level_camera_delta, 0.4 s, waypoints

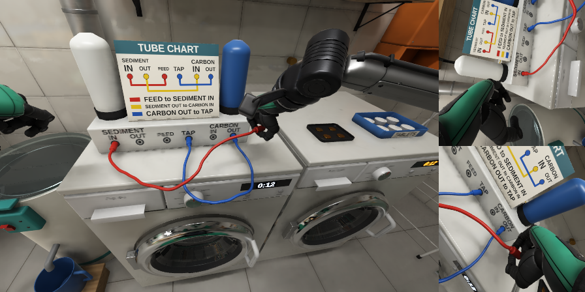R 117 234 345, 22 96 14, -46 -2 89, 0, tips 17 40 107, 19 50 108, 7 45 62, -10 43 56, -22 42 51. L -332 190 222, -41 88 23, -47 1 -88, 18, tips 17 -24 106, 17 -70 108, 6 -43 74, -10 -40 66, -21 -39 60. Base. Camera 319, 4 62 78, 100 -6 0

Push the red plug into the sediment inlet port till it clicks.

R534536521494526513500t501510495i502492494m500500500r500500500l500500500 L500500500500500500501t500501501i500499500m500500500r500500499l500500500 B500500500
